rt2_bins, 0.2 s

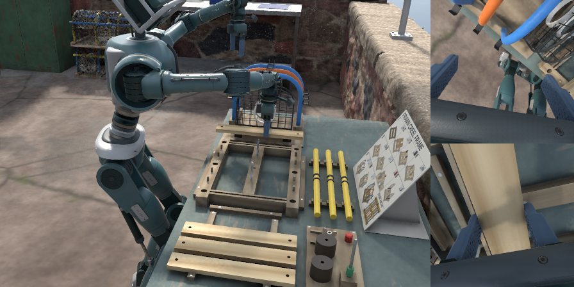R 505 2 128, 0 0 -100, -21 -98 0, 55. L 400 363 359, 0 -1 -100, 26 -97 1, 110. Base. Camera 260 -1588 826, 2 90 -43, 100 -2 2

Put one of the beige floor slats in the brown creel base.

0 128 129 106 128 128 128 149 128 128 128 128 128 128 0 128 128 128
